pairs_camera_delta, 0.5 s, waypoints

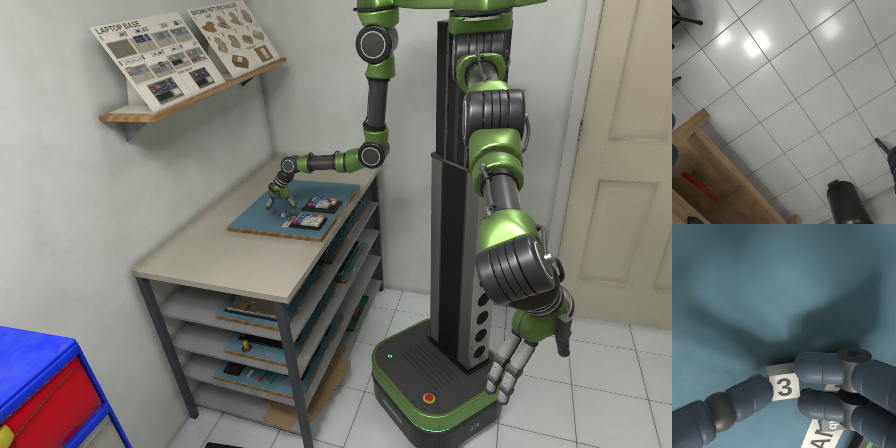R -222 -36 1886, 10 86 49, 100 -8 -5, 12, tips 0 -15 129, 12 14 130, -12 14 130. L 308 228 699, 10 86 50, 87 -32 38, 126, tips 0 75 145, 12 -74 147, -12 -74 147. Base. Camera 906, -10 -86 -49

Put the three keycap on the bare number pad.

R: position x=+63 y=-44 z=+1 rotation rx=-2.2 ry=-20.0 rz=-11.7 grip=-12 thumb thumb_x=+0 thumb_y=+2 thumb_z=-1 index index_x=+0 index_y=-2 index_z=-1 middle middle_x=+0 middle_y=-1 middle_z=-1 | L: position x=+0 y=+0 z=+0 rotation rx=+0.1 ry=+0.0 rz=+0.0 | base forward=+0 left=+0 turn_left=+0.0
